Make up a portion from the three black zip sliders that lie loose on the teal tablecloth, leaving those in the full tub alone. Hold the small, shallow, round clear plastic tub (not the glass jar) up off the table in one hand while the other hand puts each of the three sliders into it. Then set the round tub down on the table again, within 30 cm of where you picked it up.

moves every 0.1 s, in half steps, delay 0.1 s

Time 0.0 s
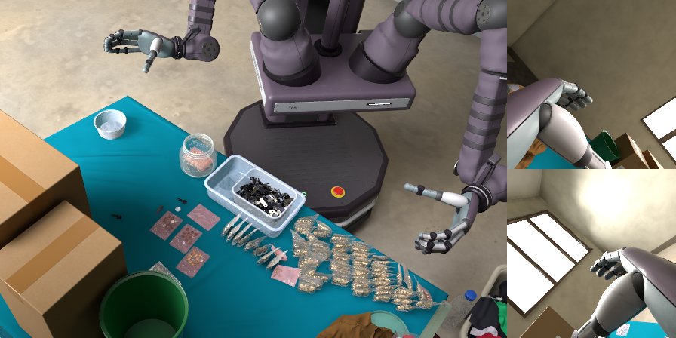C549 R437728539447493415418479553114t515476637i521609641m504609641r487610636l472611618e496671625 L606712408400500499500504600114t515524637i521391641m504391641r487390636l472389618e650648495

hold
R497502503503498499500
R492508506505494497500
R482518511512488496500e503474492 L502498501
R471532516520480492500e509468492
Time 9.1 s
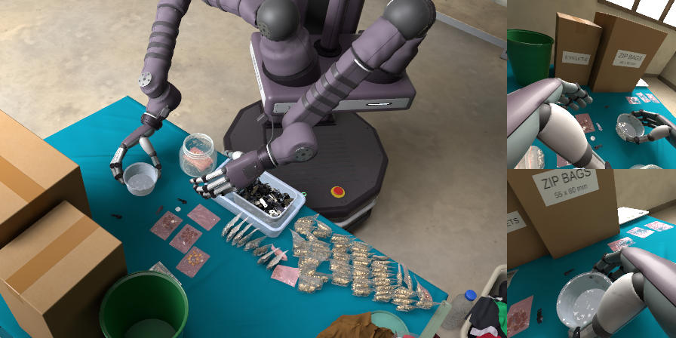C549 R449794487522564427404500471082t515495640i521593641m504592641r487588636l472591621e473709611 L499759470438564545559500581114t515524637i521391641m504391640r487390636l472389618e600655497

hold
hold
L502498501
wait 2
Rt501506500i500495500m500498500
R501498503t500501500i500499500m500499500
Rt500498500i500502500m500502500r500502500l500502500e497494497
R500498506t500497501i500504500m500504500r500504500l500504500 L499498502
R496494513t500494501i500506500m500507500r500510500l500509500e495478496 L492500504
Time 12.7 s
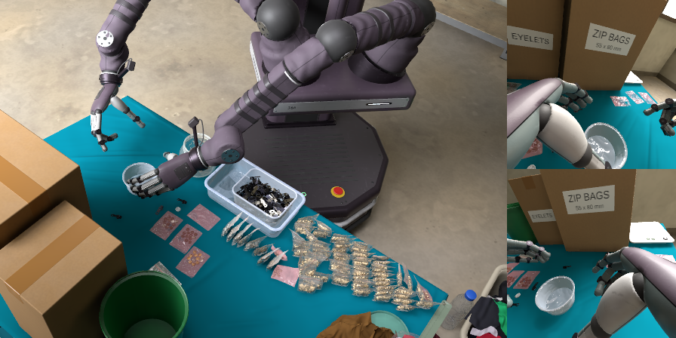C549 R434777511549574454432500427088t515476637i516610641m505548612r489549616l471562623e471678607 L457777481438564545559500581114t515524637i521391641m504391640r487390636l472389618e569682509

Ri499500500r502493468l505486450
Rm501499493l502502482
Rr500501494l501501495
Rm500500499l500501497
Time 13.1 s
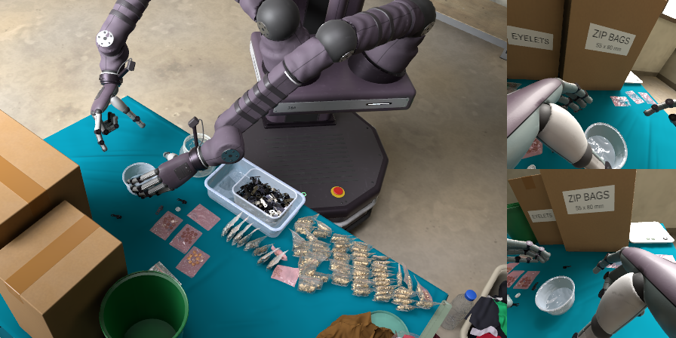C549 R434777511549574454432499427082t515476637i515610641m507535580r491532572l478531566e471678607 L457777481438564545559500581114t515524637i521391641m504391640r487390636l472389618e569682509

hold
Rl500500499
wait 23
Rt500518502i500488500 L494512506
L487528513
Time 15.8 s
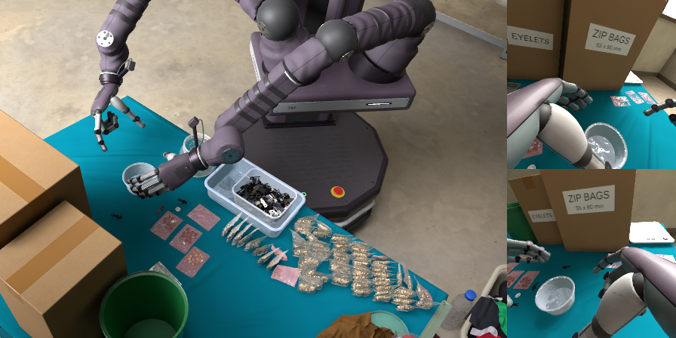C549 R434777511549574454432499427081t515476637i515609641m506535580r491532571l478531563e471678607 L457777481438564545559500581114t515524637i521391641m504391640r487390636l472389618e569682509

Rt500516501i500489500 L478552520
Rt500509500i500488500 L471564524
Rt500512493i500488500 L470568526
Rt500515483i500488496 L473562525t500496502i500505500m500505500r500505500l500504502
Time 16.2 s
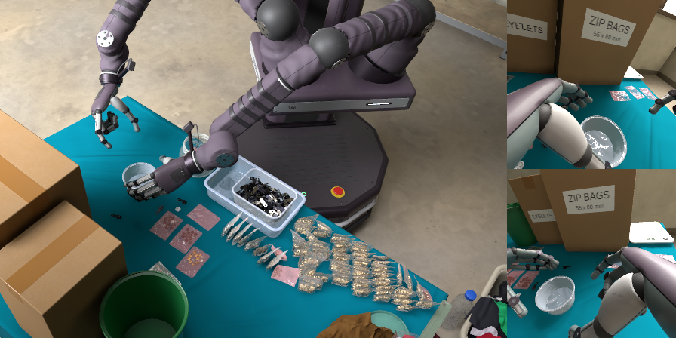C549 R434777511549574454432499427051t515498639i515591641m506535580r491532571l478531563e471678607 L453785484438564545559500581114t515524637i521391641m504391640r487390636l472389618e566689511

Rt500511484i500488487 L480546516
Rt499509490i500488483 L485532512i500505500m500505500r500505500
Rt500509497i500490488 Lt500495501i500505500m500505500r500505500l500504501
Rt500508499i500489495 Lt500493502i500502500m500501500
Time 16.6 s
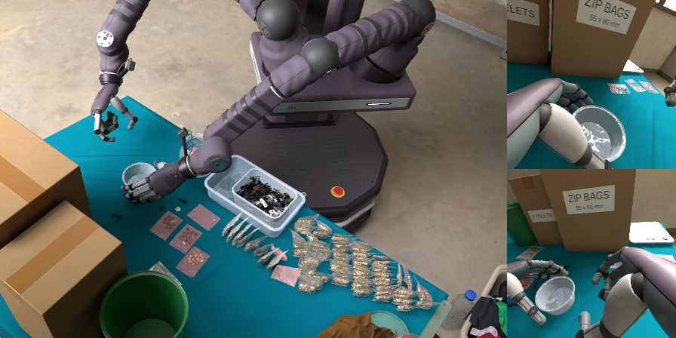C549 R434777511549574454432499427026t515513622i515574625m506535580r491532571l478531563e471678607 L449793487438564545559500581109t515520639i521396641m504396640r488396636l472393620e563699514

Rt501504499i501490499 Lt500497500i500502500m500502500
Ri500494500 L502500501
Ri500496500 Lm500502500
Ri500498500
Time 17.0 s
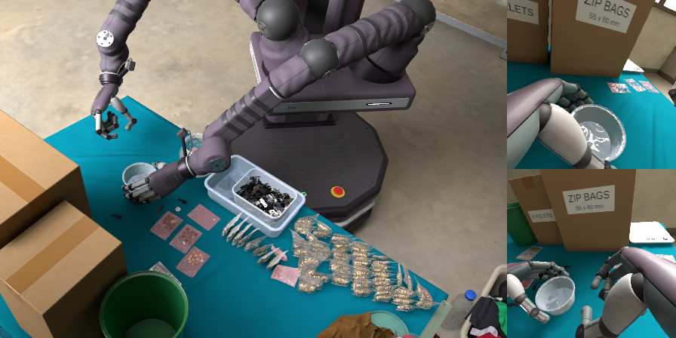C549 R434777511549574454432499427015t516519621i515564623m506535580r491532571l478531563e471678607 L449794487438564545559500581102t515516639i521399641m504399640r488399636l472396621e562700514

Rt500501500
Ri500498499r500500499
Rt500503500i500499499 Lt500493500i500512500m500512500r500512500l500511500
Ri501497499m500500499l500500499 Ll500512500
Rt500501500i500500501m500500501 Lt500494500i500505500m500505500r500505500
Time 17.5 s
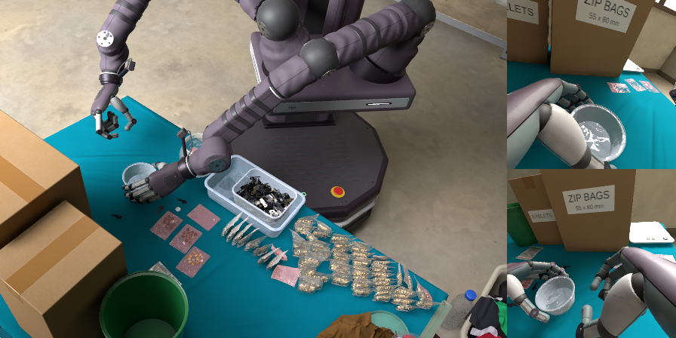C549 R434777511549574454432499427012t516521621i516561622m506535580r491532570l478531563e471678607 L449794487438564545559500581091t515512639i521406641m504406641r488406636l472404622e562700515

Rt500502500i500498499m500500499 Lt500497501m500499500r500504500l500503499
Rt500500501i500501500m500500501 Lt500493501i500503500m500500499
Ri500501500l500500501 Lt500489502i500507500m500503500
R506498496502496501500 L503494499t500487502i500509500
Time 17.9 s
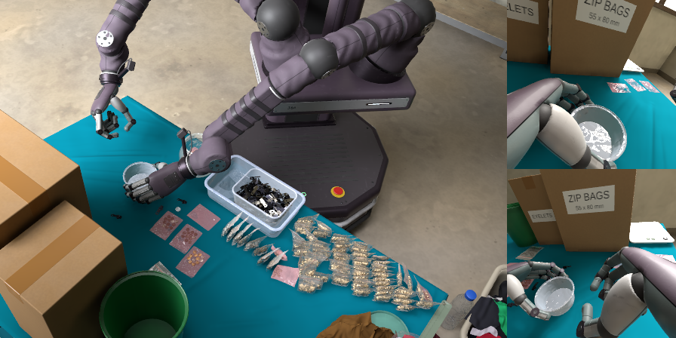C549 R434777511549574454432499427010t516523622i516561622m507535580r491532570l478531562e471678607 L449794487438564545559500581087t515509640i521406641m504408640r488412636l472409620e562700514

R512500489502492501500t500500499 L503484497i500509500m500504500r500501500l500501500
R525502475501482503500 L510470484t500490501m500505500
R541506459502472507500 L520456467500496500500
R554508446501462509500e465504454 L534450442500494500500
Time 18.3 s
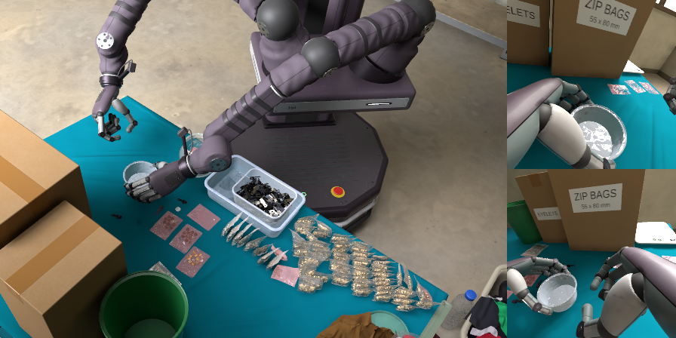C549 R436778509551575457436500423011t516523621i516562623m506535580r491532570l478531563e470678606 L450791485438564545559500581084t515507640i521407640m504409641r488413636l472410620e563698514

R560510440503458509500e463498447 L548454421500490500500
R563510437503456509500 L557462405500486500500
R563510437503454509500 L561470400502484501500e533474465
R563512437503454509500 L562476397500484500500e535482465
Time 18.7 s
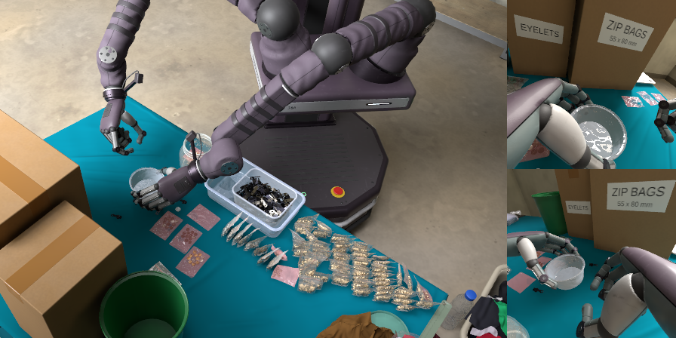C549 R447780499555578471457498410011t516523621i516562623m506535580r491532570l478531563e464678598 L457784472435564541553500585083t515507640i521408640m504409641r488413636l472410620e568691508

R563514439503454509500 L563482395500484500500
R563516439503456509500 L563486395500484500500
R565516438501456509500 L563490395500484500500
R563518437501456509500 L560490398500484500500
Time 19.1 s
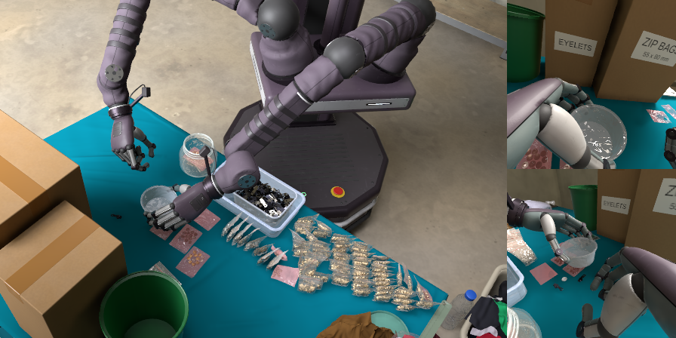C549 R457783490557581488482498402011t516523621i516562623m506535580r491532570l478531563e458679587 L467781454432564535545500589083t515507640i521408640m504409641r488413636l472410620e574688502

R565522440503456509500 L555492407500486500500
R559526444503456509500 L546494425500488500500
R555532449503460509500 L535496446500490500500
R543532460502468507500 L521496469
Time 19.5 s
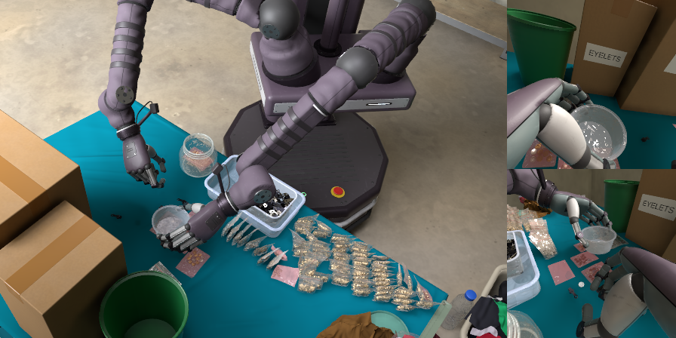C549 R468787480554584503508499400011t516523621i516562623m506535580r491532570l478531563e453682573 L476780439429564529538500593083t515507640i521408640m504409641r488413636l472410620e581690495

R530530474501478504500 L510496484
R515522486
R508512496
hold
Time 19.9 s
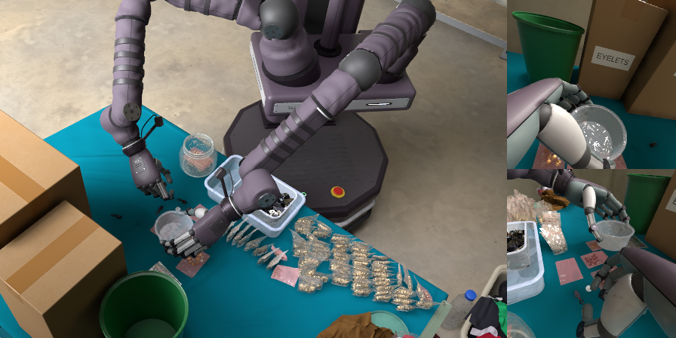C549 R472792476551585510520500402011t516523621i516562623m506535580r491532570l478531563e451686564 L478780436429564528536500593083t515507640i521408640m504409641r488413636l472410620e583691494

Lt501490501i499508500
hold
hold
R500498500
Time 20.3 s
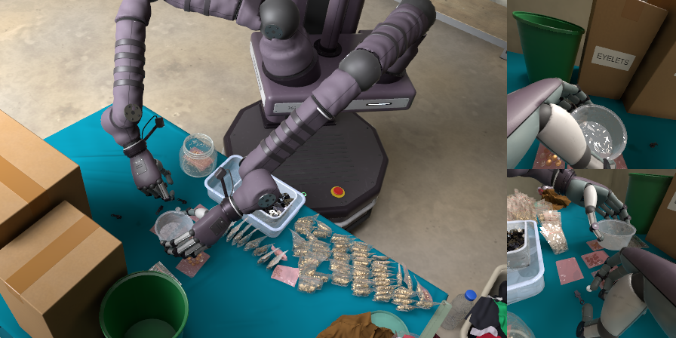C549 R473793476551586510520500402011t516523621i516562623m506535580r491532570l478531563e450686563 L478780436429564528536500593083t516507640i520408640m504409641r488413636l472410620e583691494

hold
hold
L501496503
hold
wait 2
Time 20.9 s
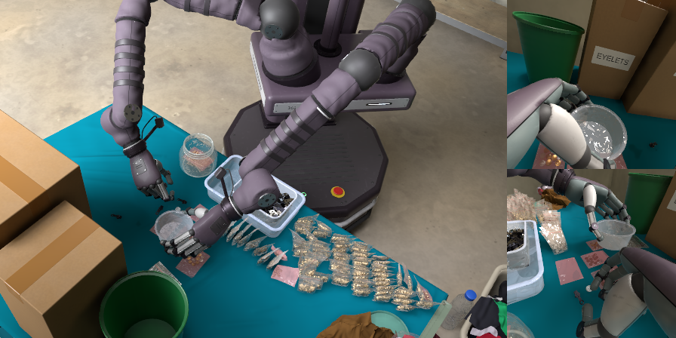C549 R472793476551586510520500402011t516523621i516562623m506535580r491532570l478531563e450686563 L478780436429564528536500593083t516507640i520408640m504409641r488413636l472410620e583691494

R511504499 L499498502
R520514496
R534528493
R539538490
R537542489
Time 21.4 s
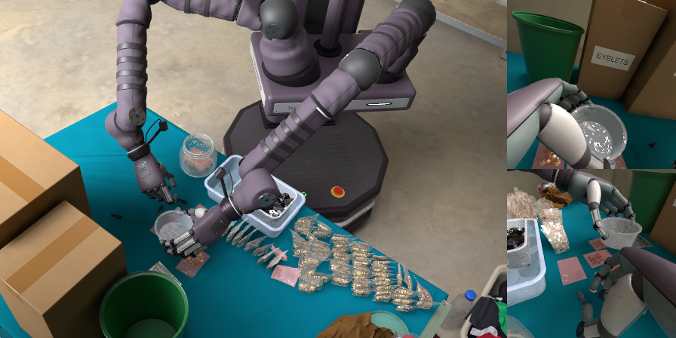C549 R476796475551585510520500402011t516523621i516562623m506535580r491532570l478531563e450687562 L478780436429564528536500593083t516507640i520408640m504409641r488413636l472410620e583691494

R528540493
R518530496
R509522499
hold
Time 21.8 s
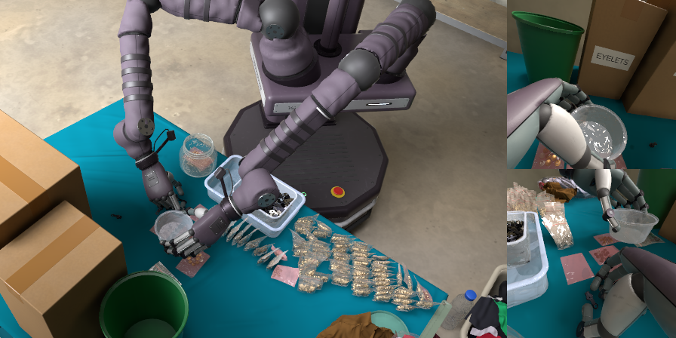C549 R480802474551585510520500402011t516523621i516562623m506535580r491532570l478531563e449692559 L478780436429564528536500593083t516507640i520408640m504409641r488413636l472410620e583691494

R502504501
hold
Rt500500501
hold
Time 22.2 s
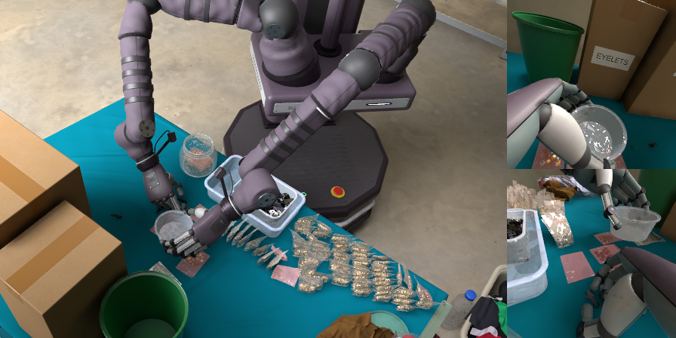C549 R480803474551586510520500402011t516522621i516561623m506535580r491532570l478531563e449693558 L478780436429564528536500593083t516507640i520408640m504409641r488413636l472410620e583691494

hold
Rl500500499 Lt499491501i501508500
Rt500505500i500495500
R502500501
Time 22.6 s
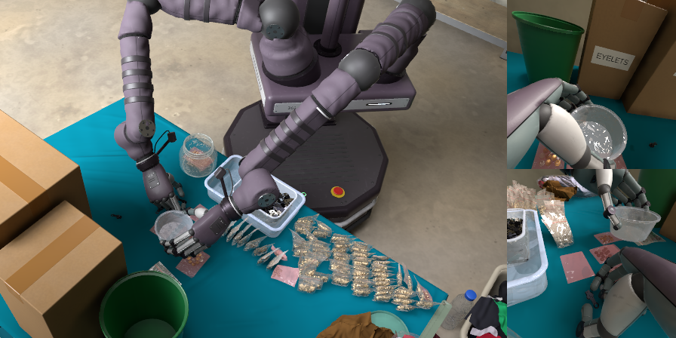C549 R480803474551586510520500402011t516522622i516561623m506535580r491532570l478531562e449692558 L478780436429564528536500593083t515507640i521408641m504409641r488413636l472410620e583691494

R503500499i500495500
Ri501495500l500500501
Rt500501500i501495500
Rt500502500i501495500
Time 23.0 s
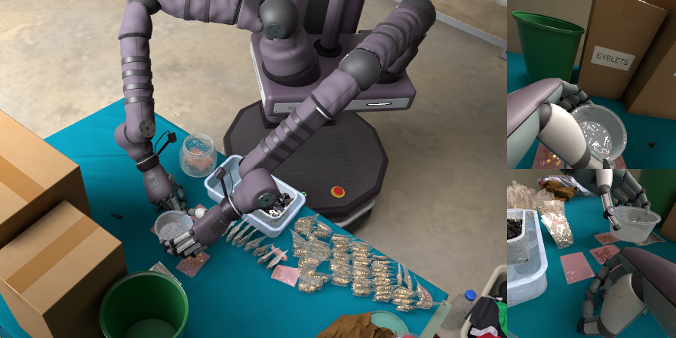C549 R481803474551586510520500402003t517527621i517555623m507535580r491532570l478531562e449693558 L478780436429564528536500593083t515507640i521408641m504409641r488413636l472410620e583691494

Rt500503500i500495500
Rt500504500i500495500
Ri500495500 Lt501491501i499508500
R501500503t500501499i501498498m500500499l500500499
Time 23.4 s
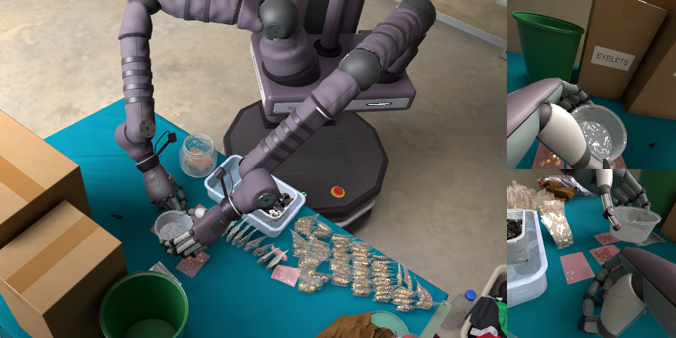C549 R481803473551586510520500402000t517529622i517551623m507535580r491532570l478531563e449693558 L478780436429564528536500593083t515507640i521408641m504409641r488413636l472410620e583691494

Rt500504498i501496497m500500497r500500497l500501497
R501492503t500506497i501493495m500500496r500500496l500500497
R501480503i501493496m500500496l500500497
R502456501t500506498i501492496m500500496r500501496l500500497
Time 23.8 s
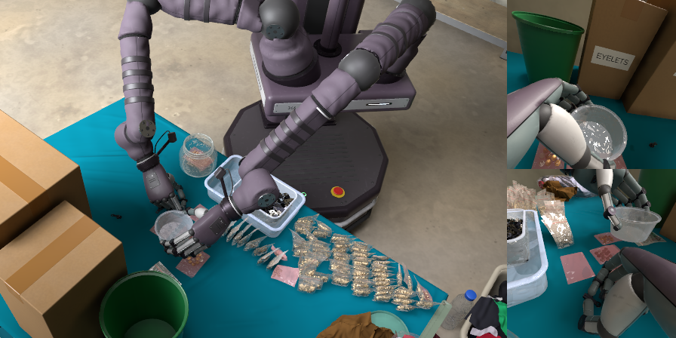C549 R481803474551586510520500402000t517530622i517551623m507535576r491532566l478532560e449693558 L478780436429564528536500593083t515507640i521408641m504410641r488413636l472410620e583691494

R501430498496500501500t500504499i501494498m500500496l500501497
R501404492491500501500t500503499i501496498m500500496r500501497l500501497
R501388484487502500500m500500496r500501497l500501497
R501386465485502501500m500501497
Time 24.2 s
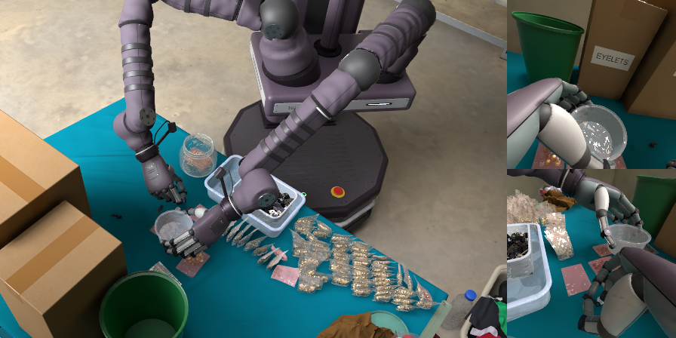C549 R481791473550586508520497402000t517529622i517551623m507535571r491534563l478533556e450686561 L478780436429564528536500593083t515507640i521408641m504410641r488413636l472410620e583691494

R502394444485504501500t500504498i501495497r500501498l499501499
R502408420485504501500t500505498i501494497m500502498r499501498l499501499
R501424403485504499500m500501498l500501498
R501440391484504499500t500503499i501496498l500501499
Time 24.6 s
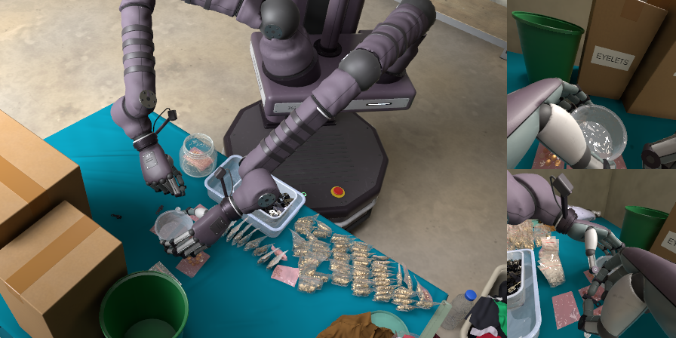C549 R481774462549587499518489402000t517529622i517551623m507537568r491535560l477534554e452677563 L478780436429564528536500593083t515507640i521408641m504410641r488413636l472410620e583691494

R501454384483504501500m500500501
R500478386483504501500r500500501l500500501
R501508391482504502500i500496498m500500502
R501538416487504502500t500504498i500495497
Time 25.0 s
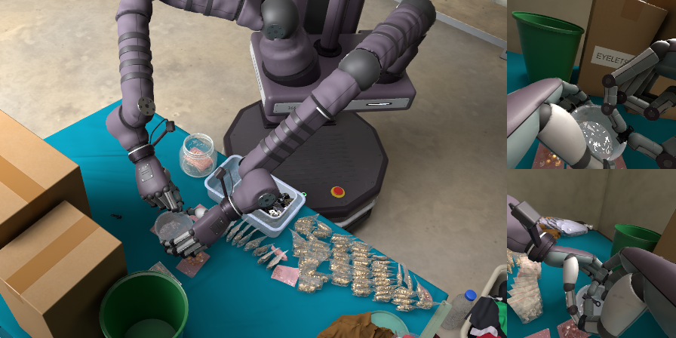C549 R481768442549586491516480403000t517529622i518551623m507537568r490535560l477535554e451679553 L478780436429564528536500593083t515507640i521408641m504410641r488413636l472410620e583691494

R501562448489502502500m500500499
R502562475493502502500t500505498i501494497r500500499l500501499
R501550492m500501498r500501498 L501496503
R503528499t500504498m500501498l500501498
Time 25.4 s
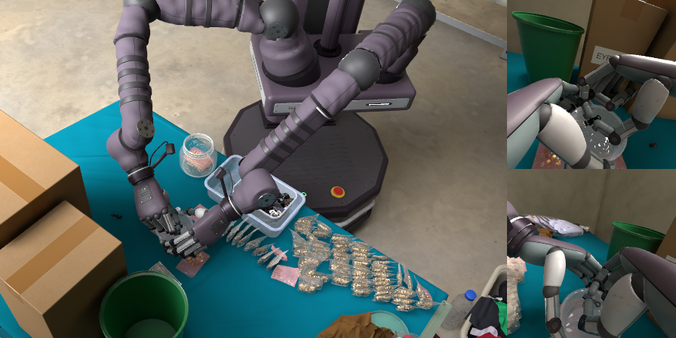C549 R481777433549586485515475404000t517529622i517551623m507537568r490535560l477535553e449690545 L478780436429564528536500593083t515507640i521408641m504410641r488413636l472410620e583691494

Rt500503499i501496498m500500499l499500500
Rm500499501r501499501l500499501
Rm500499502r501499502l500499502
Rm500499502
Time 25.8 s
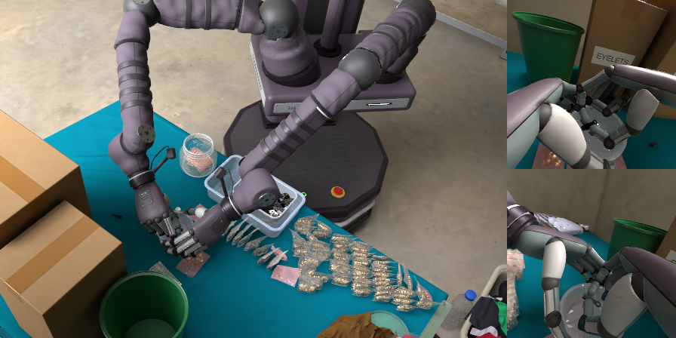C549 R481780433549586484515474405000t517529622i517551624m507537567r491535559l477535553e449693545 L478780436429564528536500593083t515507640i521408641m504410641r488413636l472410620e583691494

hold
Rt500502499i500497498
Rt500501500i500499500
R500490500t500498500i500502500m500501499
R499476502500498500500t500496500i500504500
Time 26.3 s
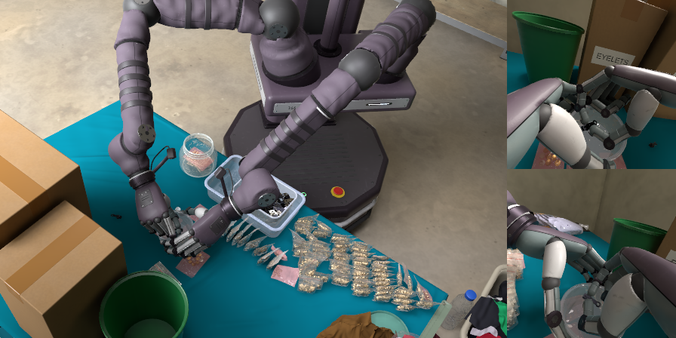C549 R481780433549586484515474405000t517529622i517551624m507536569r491535560l477535554e449693545 L478780436428564528536500593083t515507640i521408641m504410641r488413636l472410620e583691494

R493458508503496499500t500496501i500504500
R477442530509488497500t500499500e503458509
R457440553516482497500t499496499i499508499m500499505r500498503l500499503e502462518
R438462576518478496500i499507499m500498508r500498506l500498505e501482528
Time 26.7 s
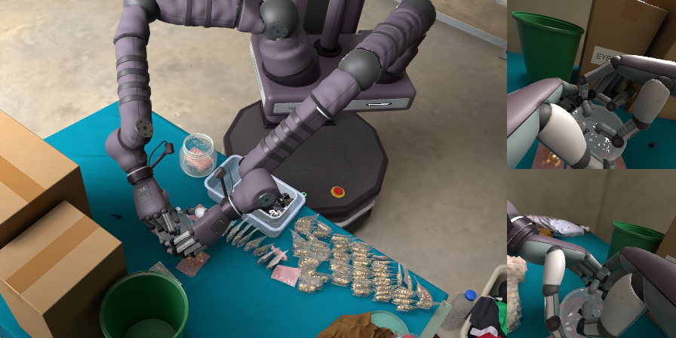C549 R480775434549586487517476404006t517526623i517555624m507537568r491535560l477535554e449689546 L478780436429564528536500593083t515507640i521408641m504410641r488413636l472410620e583691494

R429494590518476496500m500498509r500499507l500498505
R424522599521476494500m500499506r500499506l501499505 Lt502490501m499503499
R425540597521476494500m500500504
R429558592521476494500r500499502
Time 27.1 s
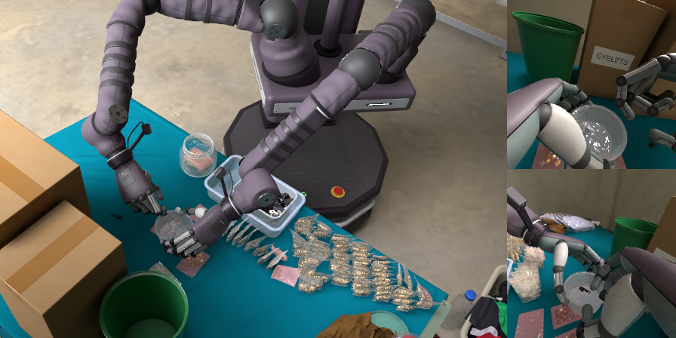C549 R469772449552586503529485405011t516522621i516562623m507535578r491533568l478532560e449688550 L478780436429564528536500593083t515507640i521408641m504410641r488413636l472410620e583691494

R436574582521476494500l500499501
R452588562520476496500r500500501
R469590542518480498500 Lt499491501
R484576522513486498500
